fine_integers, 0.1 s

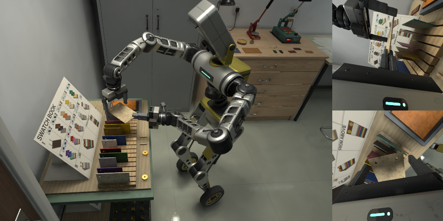R 569 -104 160, 0 0 -100, -93 -37 0, 110. L 508 -10 152, 84 -54 0, 0 0 -100, 2. Base. Camera 801 786 915, -39 -65 -65, -88 47 5
56920,-10431,16006,-25982,17594,-3,11000,50818,-1043,15190,-8801,16181,-16219,194,0,0,0

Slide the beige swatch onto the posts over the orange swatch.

56914,-10449,16030,-25993,17564,-8,7500,50813,-1055,15204,-8806,16171,-16226,0,0,0,-1
